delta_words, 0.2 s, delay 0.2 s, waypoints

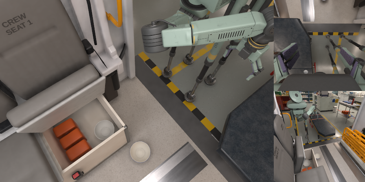R 409 688 452, 0 100 0, -60 0 80, 120. Camera 1524, -1 90 44, 100 1 0

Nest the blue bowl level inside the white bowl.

R down 40 open 1
